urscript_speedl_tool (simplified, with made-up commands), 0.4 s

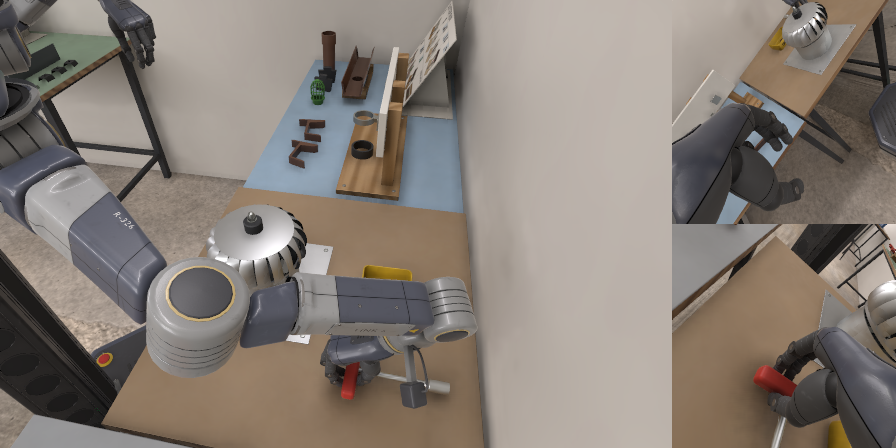R 23 637 303, -1 100 0, -98 -1 21, 16, tips 16 31 124, 25 62 125, 7 62 125, -10 42 56, -22 42 51. L -485 377 982, 0 100 0, -81 0 58, 42, tips 15 -19 124, 24 -75 125, 6 -75 125, -10 -40 66, -21 -39 60. Base. Camera 665, 0 69 72, 100 0 0

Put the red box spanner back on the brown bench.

right: speedl(in_tool([0.000, -0.001, 0.036, 0.00, 0.00, -0.03]), a=5)
right: rq_move(251)
right: set_thumb([0.000, 0.000, 0.000])
right: set_index([0.000, 0.000, 0.000])
right: set_middle([0.000, 0.000, 0.000])
right: set_ring([0.000, 0.000, 0.000])
right: set_little([0.000, 0.000, 0.000])
left: speedl(in_tool([0.000, 0.000, 0.000, 0.00, 0.00, 0.00]), a=5)
left: rq_move(144)
left: set_thumb([0.000, 0.000, 0.000])
left: set_index([0.000, 0.000, 0.000])
left: set_middle([0.000, 0.000, 0.000])
left: set_ring([0.000, 0.000, 0.000])
left: set_little([0.000, 0.000, 0.000])
set_base([0.000, 0.000, 0.000])
